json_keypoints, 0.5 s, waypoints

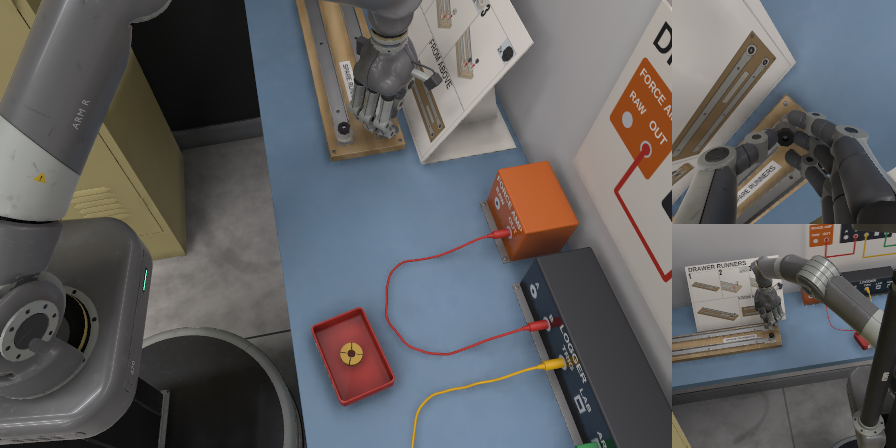R 552 452 63, 0 0 -100, -69 -72 0, 19, tips 0 -20 176, 30 13 176, 0 22 179, -30 13 176. Camera 450 -239 820, -1 52 -86, 100 -6 -5
{"arm": {"points": [552.3, 452.3, 182.8, 565.9, 466.6, 62.8, 538.6, 438.3, 62.8], "thumb": [0.0, -20.4, 175.6], "index": [30.3, 12.7, 176.3], "middle": [0.0, 22.2, 178.5], "ring": [-30.3, 12.8, 175.9]}}

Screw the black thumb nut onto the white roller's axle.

{"arm": {"points": [550.9, 451.4, 181.4, 558.7, 476.9, 61.4, 542.9, 425.9, 61.4], "thumb": [0.0, -29.8, 176.0], "index": [30.3, 24.0, 177.3], "middle": [0.0, 29.8, 178.6], "ring": [-30.3, 23.1, 176.9]}}
